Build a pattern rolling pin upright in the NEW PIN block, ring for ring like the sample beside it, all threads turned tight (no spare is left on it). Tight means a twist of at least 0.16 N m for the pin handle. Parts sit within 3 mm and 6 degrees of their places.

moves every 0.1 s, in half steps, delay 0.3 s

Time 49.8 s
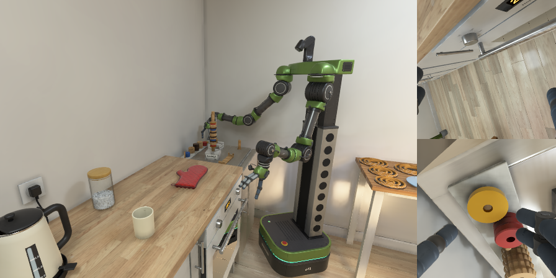C516 R491646772480595477574500433062t500460645i512539647m488539647e590594729 L552643505445574460559568544126t500575645i512426647m488426647e639613568

hold
R502510500
R502524500
R504536497500498502500
R504538497
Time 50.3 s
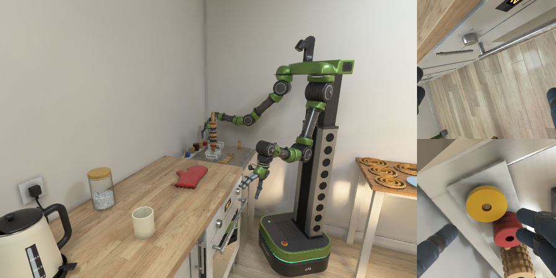C516 R491646772480595477574500433062t500460645i512539647m488539647e590594728 L552643505445574460559568544126t500575645i512426647m488426647e639613568

R504536497
R504530497
R502520500
hold
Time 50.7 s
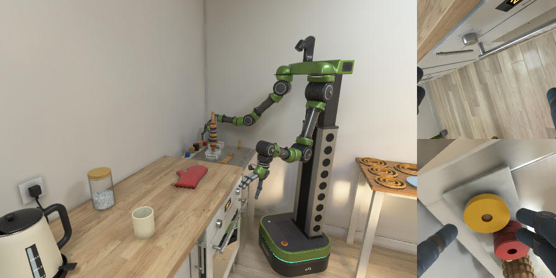C516 R491651772480595477575500434062t500460645i512539647m488539647e590594728 L552643505445574460559568544126t500575645i512426647m488426647e639613568

hold
Rt500504500i500496500m500496500
Rt500512500i500488500m500488500
Rt500512500i500488500m500488500
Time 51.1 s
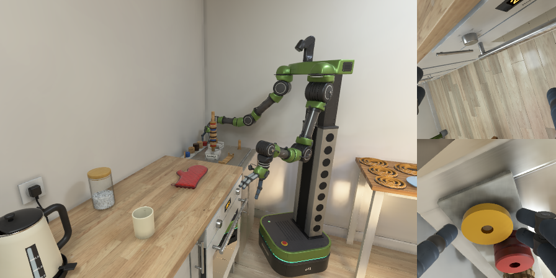C516 R491656772479595477575500434062t500460645i512539647m488539647e590594729 L552643505445574460559568544126t500575645i512426647m488426647e639613568

Rt500504500i500497500m500497500
Rt500502499i500498499m500499499
Rt500506499i500496499m500497499
Rt500509498i500493499m500494499
Rm500494499
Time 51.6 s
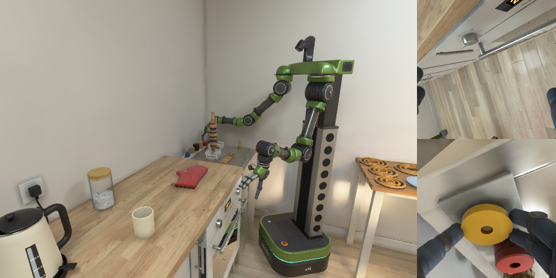C516 R491656772479595477575500434046t500468646i512532647m488531647e590594729 L552643505445574460559568544126t500575645i512426647m488426647e639613568

Rt500510498i500491499m500492499
Ri500491498
Rm500492499
hold
R502494498
R502470498
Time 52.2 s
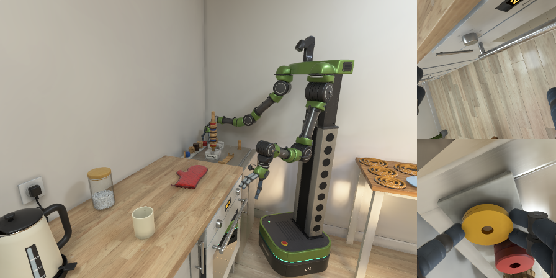C516 R491656772479595477575500434045t500469645i512532647m488531646e590594729 L552643505445574460559568544126t500575645i512426647m488426647e639613568

R504440497
R507402494
R511378485
R519364474
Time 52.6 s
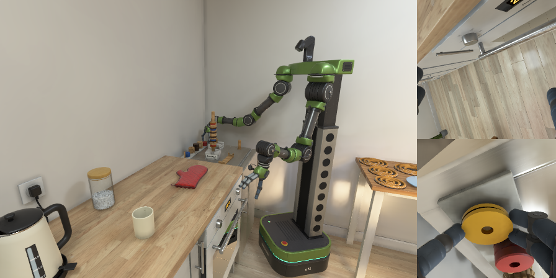C516 R491655772479595477575500434045t500469645i512532647m488531647e590594728 L552643505445574460559568543126t500575645i512426647m488426647e639613568

R527362462
R532362457
R532360455
R532360455
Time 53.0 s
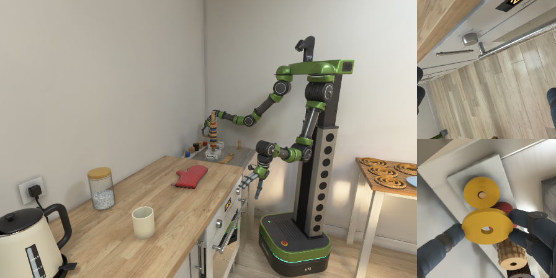C516 R492640770479595477575501434045t500469645i512532647m488531647e591595727 L552643505445574460559568543126t500575645i512426647m488426647e639613568

R532362455498500500500
R533364452
R537364450
R541368443
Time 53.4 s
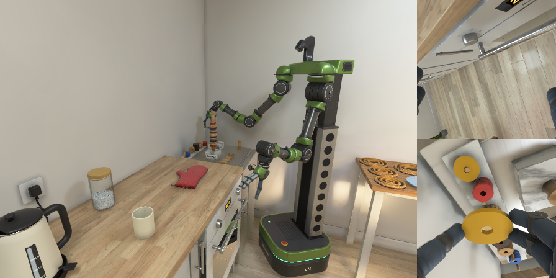C516 R497617764479595477575501434045t500469645i512532647m488531647e591596725 L552643505445574460559568544126t500575645i512426647m488426647e639613568

R548376435
R558392423
R565416417
R562456422
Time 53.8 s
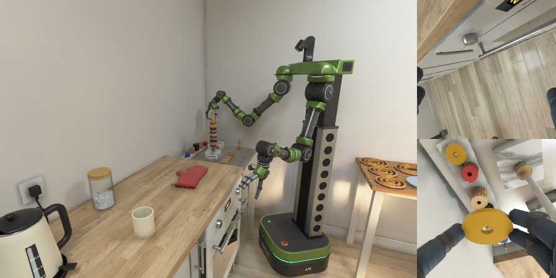C516 R502595756478595477575501433045t500469645i512532647m488531647e588594725 L552643505445574460559568544126t500575645i512426647m488426647e639613568

R550490437
R531508461
R514508481498500500500
hold
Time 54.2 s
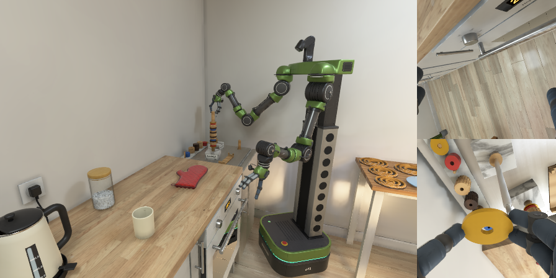C516 R511578743478595477575501433045t500469645i512532647m488531647e586593722 L552643505445574460559568544126t500575645i512426647m488426647e639613568

hold
hold
hold
R503512504496498501500
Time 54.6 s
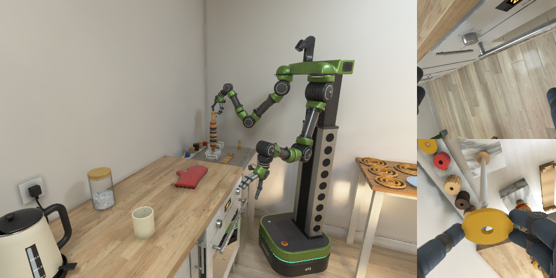C516 R516579737478595476575501433045t500469645i512532647m488531647e588596719 L552643505445574460559568544126t500575645i512426647m488426647e639613568

R501528506495500503500
R501538506495500503500
R501536504
R502532502
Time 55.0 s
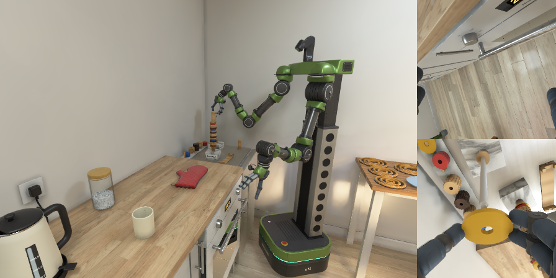C516 R516579737478594476575500434045t500469645i512532647m488531647e588596719 L552643505445574460559568544126t500575645i512426647m488426647e639613568

R502532500
R502540500
R502550500
R504576499
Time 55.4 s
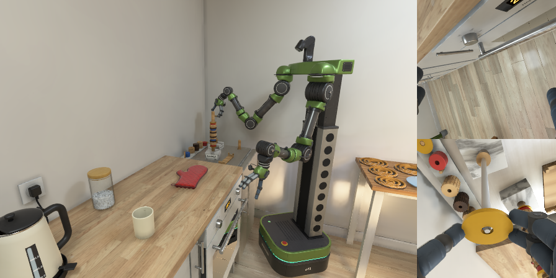C516 R515585738477594473575500434045t500469645i512532647m488531647e592599719 L552643505445574460559568544126t500575645i512426647m488426647e639613568

R504600499
R504618499 L502498500
R502626500
R502628500
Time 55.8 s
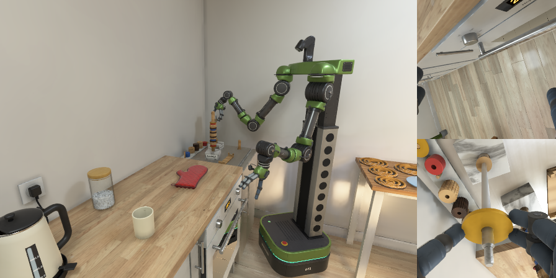C516 R515596738477594473575500434045t500469645i512532647m488531647e597603717 L552643505445574460559568544126t500575645i512426647m488426647e639613568

R502626500
R504618499
R504606499
R504582499
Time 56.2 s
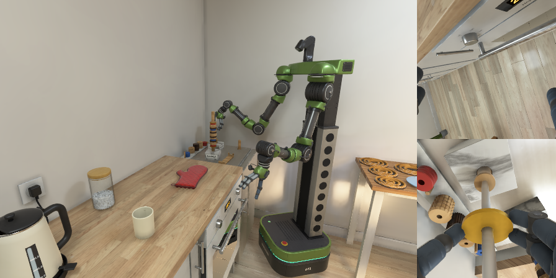C516 R515617738477594473575499434045t500469645i512532647m488531647e607610712 L552643505445574460559568544126t500575645i512426647m488426647e639613568

R502556500t500507499i500494499m500494499
R502530500t500502500i500498500m500498500
Rt500499500i500501500m500501500
Rt500498500i500502500m500502500
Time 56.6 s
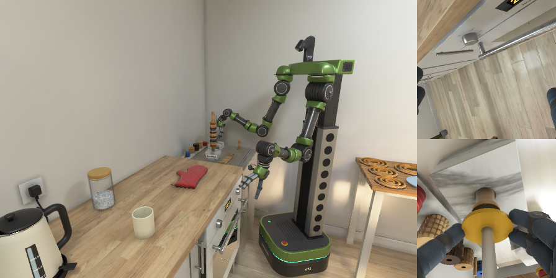C516 R516633738477594473575499434045t500469645i512532647m488531647e615613709 L552643505445574460559568544126t500575645i512426647m488426647e639613568

Rt500497500i500503500m500504500
R502498500t500497500i500504500m500504500
Ri500503500
Rt500498500i500501500
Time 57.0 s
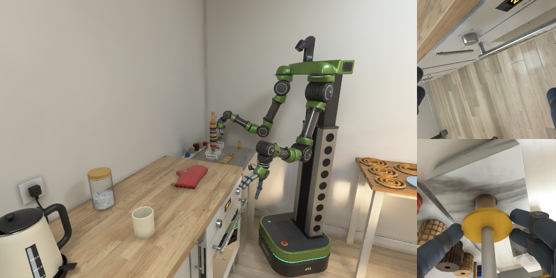C516 R516637737477594473575500434049t500467645i512534647m488532647e616614708 L552643505445574460559568544126t500575645i512426647m488426647e639613568

Rt500498500
hold
hold
hold
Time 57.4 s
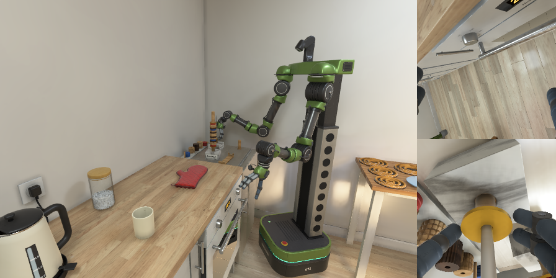C516 R516637737477594474575500434054t500464645i512536647m488535647e616614708 L552643505445574460559568544126t500575645i512426647m488426647e639613568

hold
hold
hold
hold
R505498503t500499500m500501500
